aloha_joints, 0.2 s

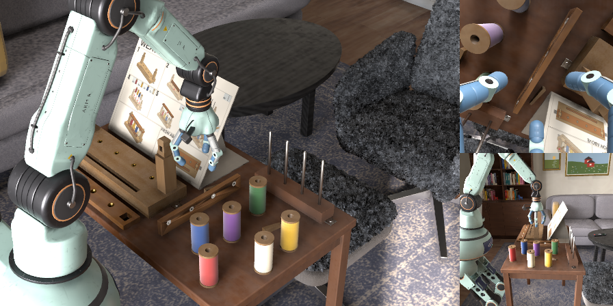R joints -8 15 117 -2 40 -82, 400 55 191, -1 0 -100, -1 100 0, 70, tips 0 -43 146, 37 22 146, -37 22 146. Torso joints 268. Base. Camera -518 -1058 1229, 55 60 -58, 74 -68 0
[-0.133, 0.261, 2.040, -0.028, 0.707, -1.428, 0.49, 0.000, -0.043, 0.146, 0.037, 0.022, 0.146, -0.037, 0.022, 0.146, 0.268, 0.000, 0.000, 0.000]

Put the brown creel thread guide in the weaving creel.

[-0.160, 0.375, 2.028, -0.038, 0.604, -1.392, 0.49, 0.000, -0.043, 0.147, 0.037, 0.022, 0.146, -0.037, 0.022, 0.146, 0.268, 0.000, 0.000, 0.000]
